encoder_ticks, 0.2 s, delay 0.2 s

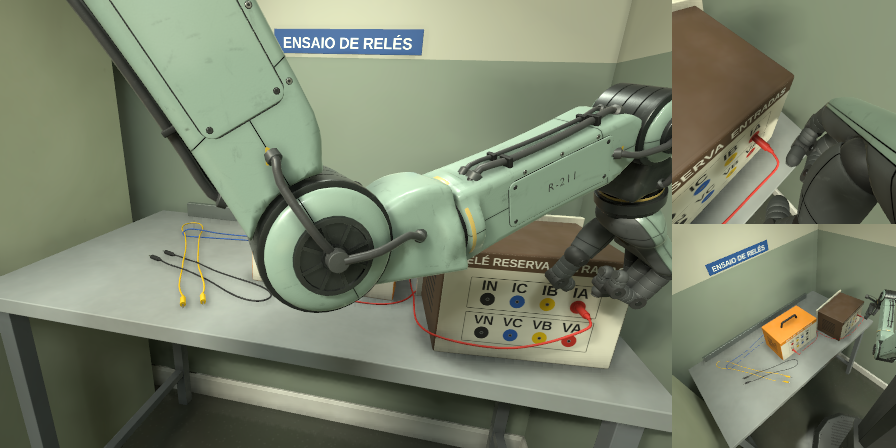R joints 5 23 89 8 -86 18, 691 16 1024, -15 32 -94, 94 -25 -23, 21, tips 22 28 130, 23 84 130, 7 52 89, -13 48 79. Torso joints 814. Base. Camera 173 -282 1271, 39 87 -31, 92 -40 4
2104,2311,3059,2145,1073,2253,21,22,28,130,23,84,130,7,52,89,-13,48,79,814,0,0,2048

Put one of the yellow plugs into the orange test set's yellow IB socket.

2087,2231,3240,2265,979,2122,22,23,28,130,22,85,131,7,52,90,-13,48,79,814,0,0,2048
